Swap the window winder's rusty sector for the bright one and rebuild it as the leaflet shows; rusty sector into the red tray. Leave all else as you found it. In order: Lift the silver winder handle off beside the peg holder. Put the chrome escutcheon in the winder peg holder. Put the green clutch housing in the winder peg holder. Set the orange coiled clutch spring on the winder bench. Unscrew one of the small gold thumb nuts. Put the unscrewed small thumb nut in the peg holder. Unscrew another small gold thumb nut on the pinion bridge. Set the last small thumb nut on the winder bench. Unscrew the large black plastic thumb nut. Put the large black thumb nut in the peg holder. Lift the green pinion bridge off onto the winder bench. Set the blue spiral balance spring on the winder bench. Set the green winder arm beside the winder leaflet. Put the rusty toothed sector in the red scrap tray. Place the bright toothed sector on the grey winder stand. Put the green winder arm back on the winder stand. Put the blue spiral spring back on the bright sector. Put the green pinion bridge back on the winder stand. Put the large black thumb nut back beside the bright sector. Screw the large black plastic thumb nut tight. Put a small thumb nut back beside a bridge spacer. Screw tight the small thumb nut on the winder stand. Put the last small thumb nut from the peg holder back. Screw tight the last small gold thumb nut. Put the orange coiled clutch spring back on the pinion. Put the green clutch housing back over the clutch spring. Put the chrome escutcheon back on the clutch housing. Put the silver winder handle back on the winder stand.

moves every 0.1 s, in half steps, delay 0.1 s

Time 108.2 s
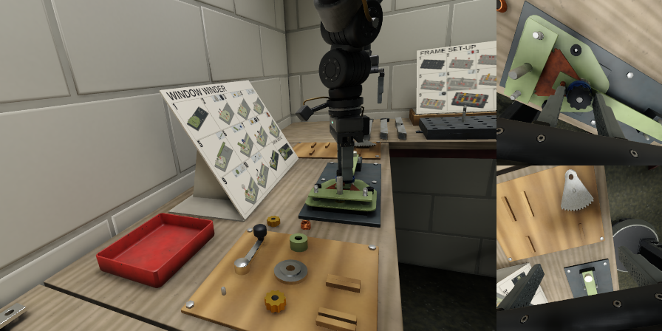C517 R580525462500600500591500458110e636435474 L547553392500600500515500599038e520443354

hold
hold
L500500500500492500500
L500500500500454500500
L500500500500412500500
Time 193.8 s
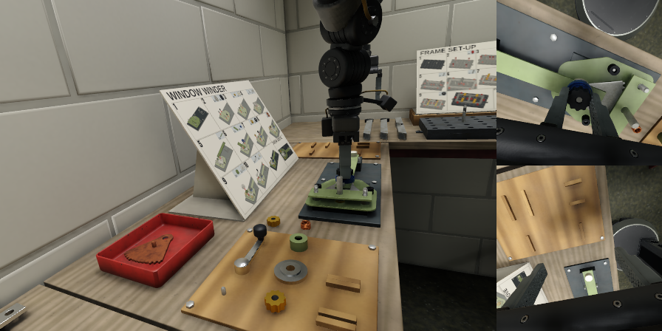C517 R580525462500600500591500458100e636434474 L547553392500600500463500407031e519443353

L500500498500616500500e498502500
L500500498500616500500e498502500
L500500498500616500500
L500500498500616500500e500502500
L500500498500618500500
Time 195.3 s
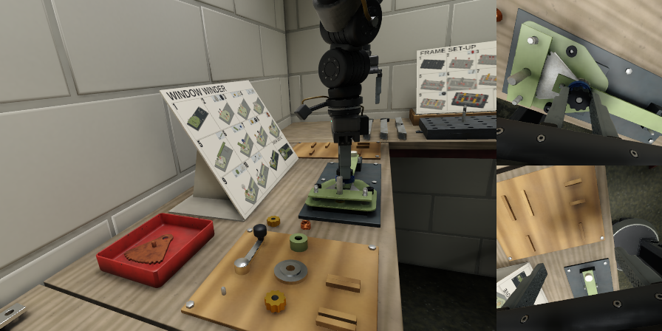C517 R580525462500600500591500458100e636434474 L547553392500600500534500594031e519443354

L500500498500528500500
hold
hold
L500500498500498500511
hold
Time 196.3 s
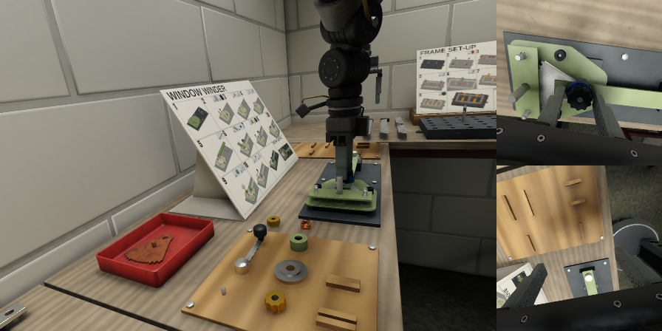C517 R580525462500600500591500458100e636434474 L547553392500600500548500587042e519442354

L500500500500388500500
L500498500500382500500
L500500500500382500500
L500500500500382500500
L500500500500384500500
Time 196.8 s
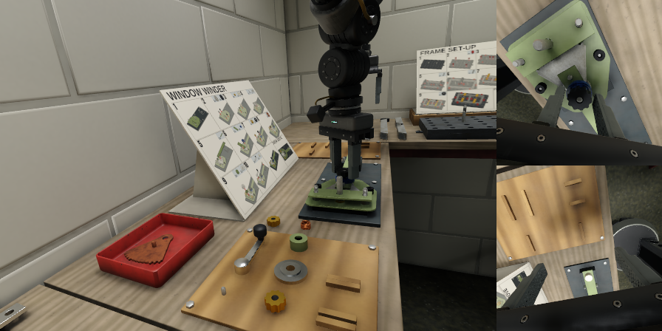C517 R580525462500600500591500458100e636434474 L547553392500600500453500588042e515448352

L500500500500384500500
L500500500500382502500
L500500498500382502500e492522498
L500500500500382500500
L500500500500382500500
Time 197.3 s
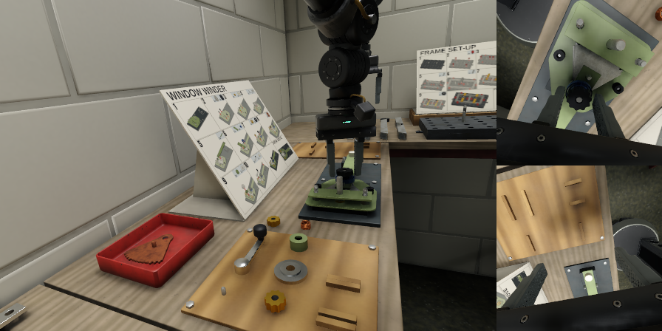C517 R580525462500600500591500458100e636434474 L547553392500600500400500503042e512455351

L500500500500384500500e496522499
L500500498500382500500e500504500
L500500500500382500500e502494500
L500500500500382502500
L500500500500384502500e503498503
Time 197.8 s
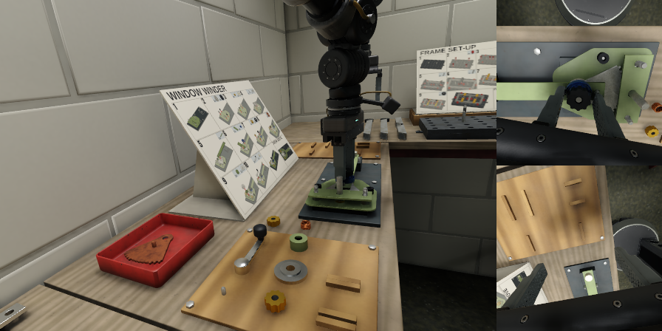C517 R580525462500600500591500458100e636434474 L547553392500600500447500415042e510458350

L500500500500382500500e500498500
L500498500500382500500e500500500
L500500498500382500500e500498500
L500500498500382500500
L500500500500384500500e500500500
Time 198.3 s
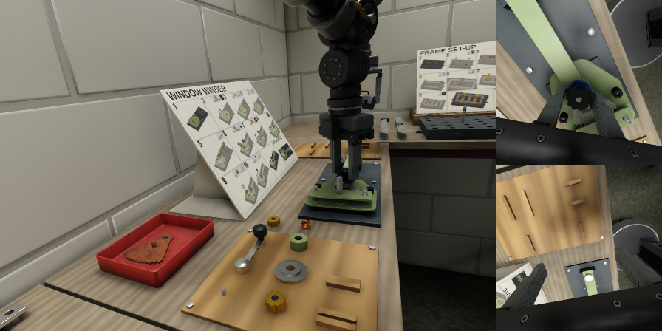C517 R580525462500600500591500458100e636434474 L547553392500600500547500412042e511459351

L500500500500382500500e505494503
L500500500500390500500
L500500498500430500500
L500500500500472500500
hold
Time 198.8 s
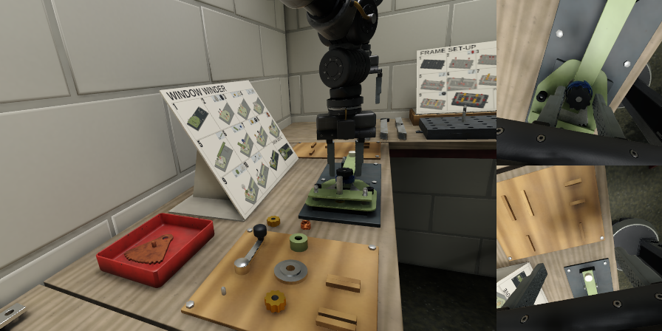C517 R580525462500600500591500458100e636434474 L547553392500600500597500476042e510460350

hold
L500500498
L500500498500500500460
L500500500500500500460
L500500500500500500460
hold
L500500498500500500469
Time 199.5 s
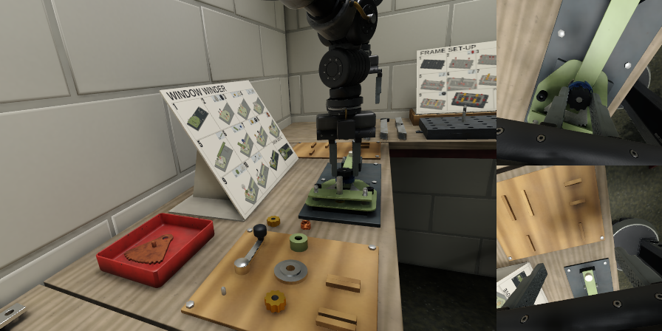C517 R580525462500600500591500458100e636434474 L547553392500600500597500476031e510460351

hold
L500500498500526500500
L500500498500570500500
L500500498500602500500e509474504
L500500498500616500500
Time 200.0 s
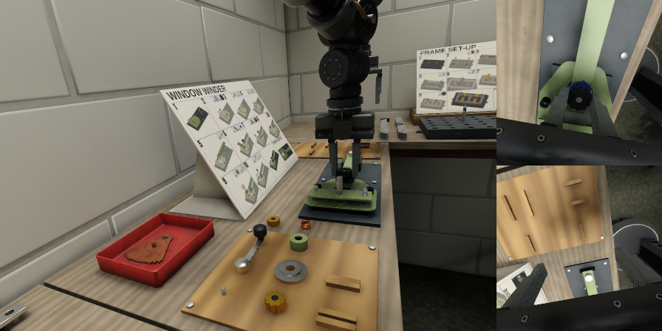C517 R580525462500600500591500458100e636434474 L547553392500600500585500448031e510459351

L500500498500618500500
L500500498500616500500
L500500498500616500500e513472505
L500500498500618500500
L500500498500618500500
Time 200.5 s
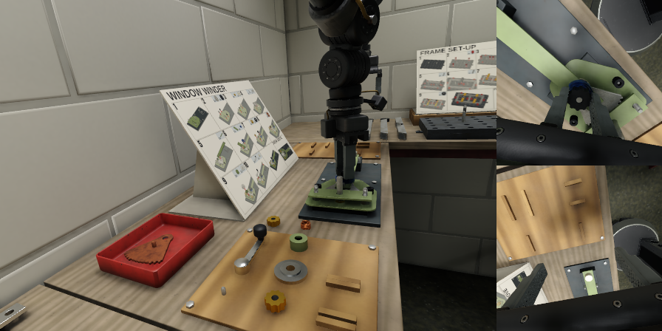C517 R580525462500600500591500458100e636434474 L547553392500600500498500400031e513452352

L500500498500616500500
L500500498500616500500e517474506
L500500498500618500500
L500500498500618500500
L500500498500618500500
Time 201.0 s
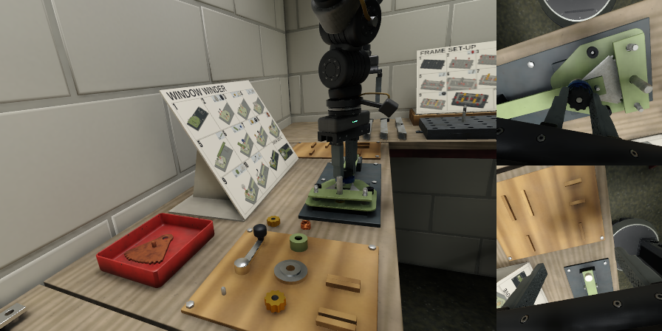C517 R580525462500600500591500458100e636434474 L547553392500600501413500451031e517446353

L500500498500616500500e507492504
L500500498500618500500
L500500498500616500500e498504500
L500500498500618500500
L500500498500618500500e498506500
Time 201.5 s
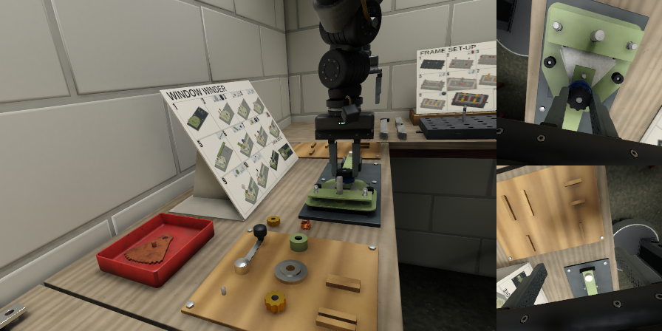C517 R580525462500600500591500458100e636434474 L547553392500600500414500550031e519443354

L500500498500616500500
L500500498500618500500e498502500
L500500498500616500500e496504499
L500500498500616500500
L500500498500616500500
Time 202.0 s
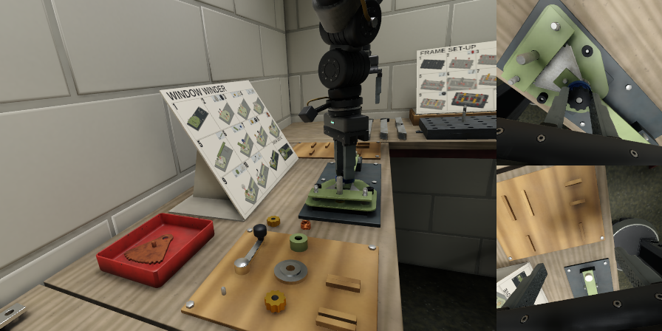C517 R580525462500600500591500458100e636434474 L547553392500600500500500600031e518444354

L500500498500592500500
L500500498500546500500
L500500498500514500500
hold
hold
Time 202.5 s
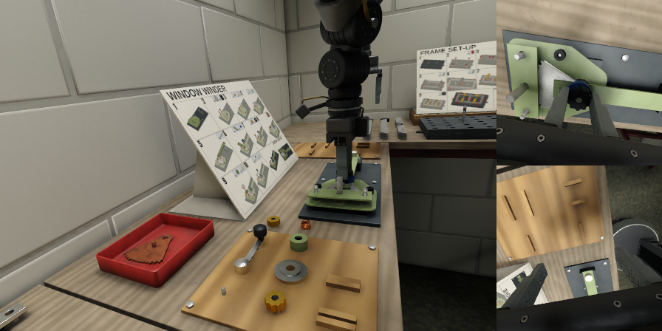C517 R580525462500600500591500458100e636434474 L547553392500600500550500587031e521441354

L500500498500500500511
hold
hold
hold
L500498500500492500500
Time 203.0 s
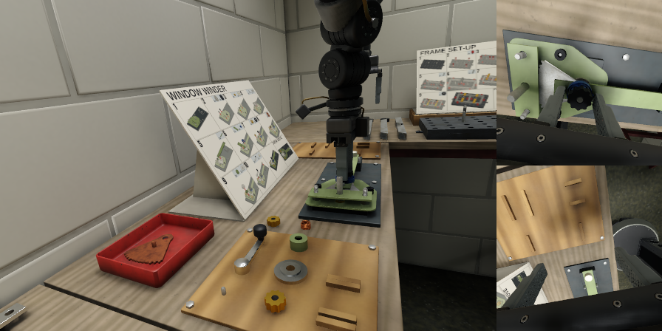C517 R580525462500600500591500458100e636434474 L547553392500600500550500587042e521441354

L500498500500450500500
L500500500500406500500
L500500500500382500500
L500500500500376500500
L500500500500376500500e485522495
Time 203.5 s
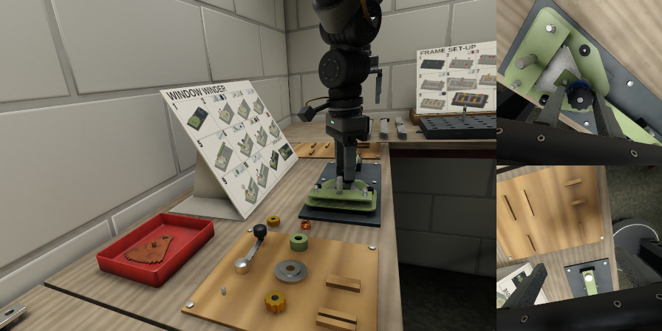C517 R580525462500600500591500458100e636434474 L547553392500600500486500599042e518445353

L500500500500378500500
L500500500500376502500
L500500500500376502500
L500500500500378500500
L500500500500378500500
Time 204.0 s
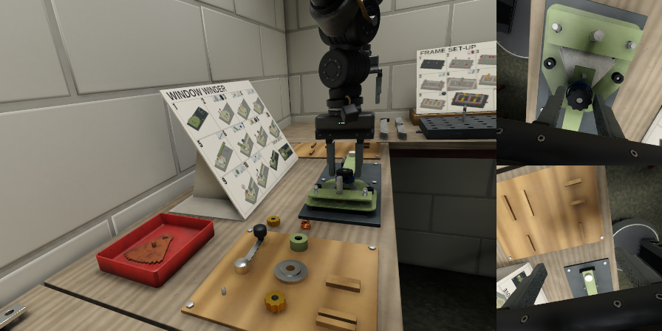C517 R580525462500600500591500458100e636434474 L547553392500600500405500532042e514451352

L500500500500378500500e489524495
L500500500500376502500
L502500500500376500500
L500500498500376500500e493522496
L500500500500376500500e500502500
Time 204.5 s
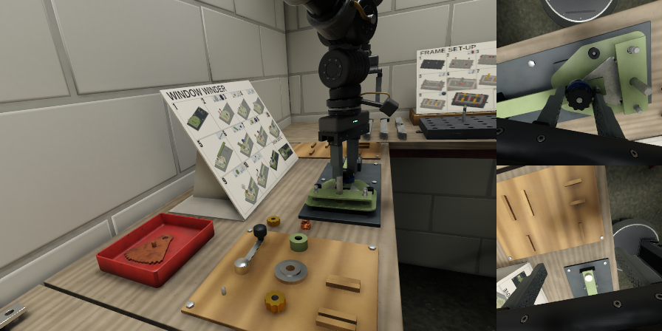C517 R580525462500600500591500458100e636434474 L547553392501600500428500431042e511458351

L500500500500376502500e503496503
L500500500500378502500e498502500
L500500500500376500500e500500500
L500500500500376500500e500498500
L500500498500386500500e505490503
